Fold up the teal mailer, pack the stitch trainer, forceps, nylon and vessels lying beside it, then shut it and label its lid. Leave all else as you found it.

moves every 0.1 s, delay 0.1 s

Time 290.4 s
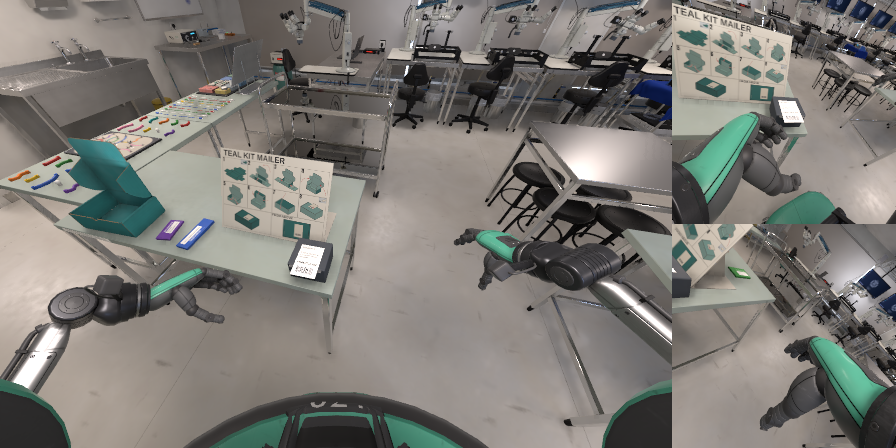C546 R584613332498599514486486598096t516488623i521606624m504606625r487607622l472604603e614572219 L444613308575564482483492402057t515490624i520417625m504417625r488417622l472415609e403587211 E500545

B519437564
B520435566
B520432568
B521430569
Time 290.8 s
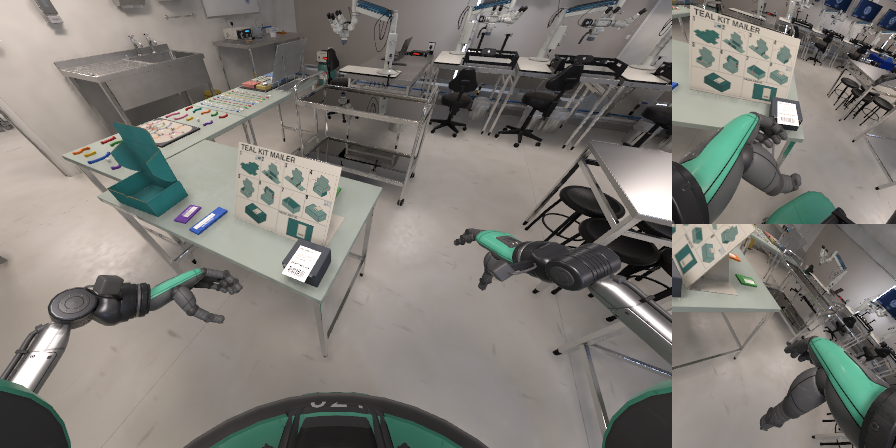C546 R584613332498599514486486598096t516488623i521606624m504606625r487607622l472604603e613572218 L444613308575564482483492402057t515490624i520417625m504417625r488417622l472415609e403587211 E500545

B521430570
B521430570
B521430570
B522430570
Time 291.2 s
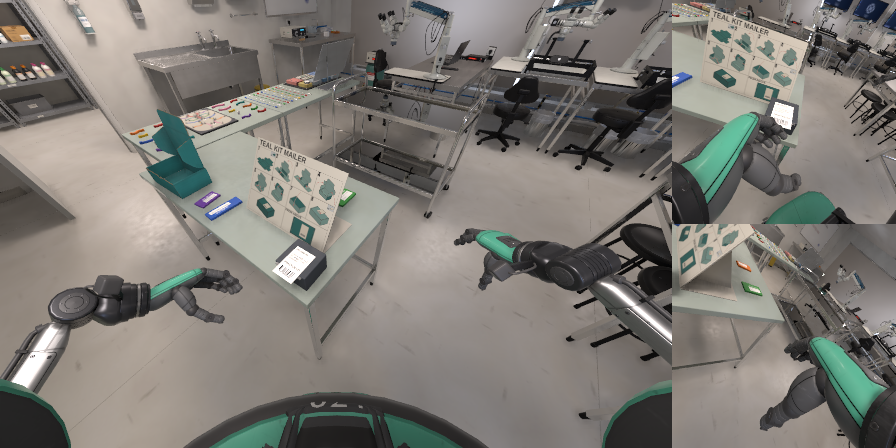C546 R584613332498599514486486598096t516488623i521606624m504606625r487607622l472604603e612572218 L444613308575564482483492402057t515490624i520417625m504417625r488417622l472415609e402587211 E500545

B521431569
B520433567
B520435565
B519437563
